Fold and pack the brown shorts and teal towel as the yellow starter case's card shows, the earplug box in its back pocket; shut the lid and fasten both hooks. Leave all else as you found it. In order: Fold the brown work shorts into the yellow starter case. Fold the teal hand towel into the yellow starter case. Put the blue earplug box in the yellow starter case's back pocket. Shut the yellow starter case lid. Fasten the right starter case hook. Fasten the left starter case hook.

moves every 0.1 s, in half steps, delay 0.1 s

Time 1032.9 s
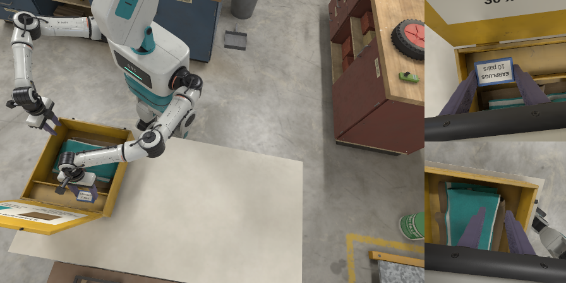C565 R346789388500600500517500599038e335708461 L389801314497597476401501514068e464726348

L490512495e492502507
hold
hold
hold
L499516498
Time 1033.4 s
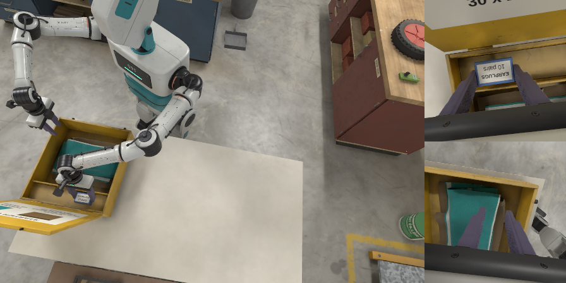C565 R346789388500600500516500599038e335708461 L387804313496597476401500516068e461728349

L499534496500502500500
L500542494
L499538496
L497522497
L500508500
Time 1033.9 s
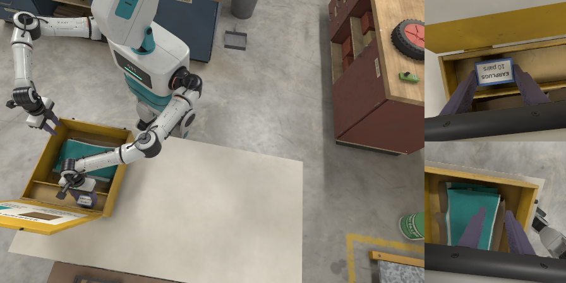C565 R346789388500600500517500599038e334708461 L386812312496597476401500517068e460732350

hold
hold
hold
L500502500
L499506498
L500508500
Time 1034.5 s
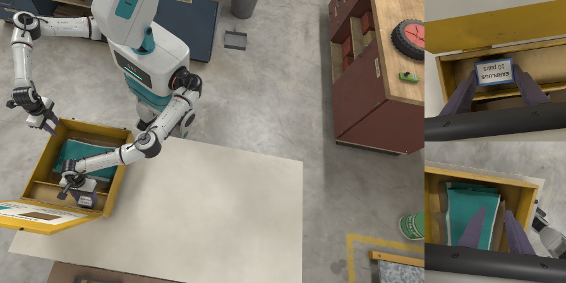C565 R346789388500600500517500599038e334708461 L387813312496597476401500517068e460733350

L500500500
hold
hold
hold
hold
hold
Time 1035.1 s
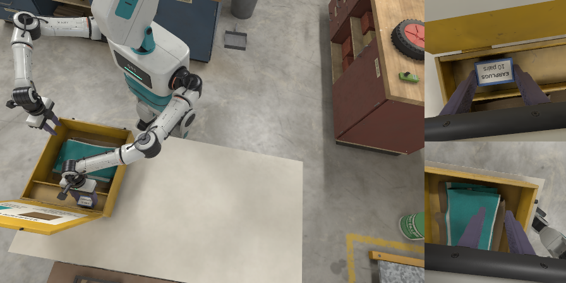C565 R346789388500600500517500599038e334708461 L386814311496597476401500517068e460733350

hold
L500502500500498500500
L500504500
L500508500
L500510500
L500512500502500499500
L499502498500500500500
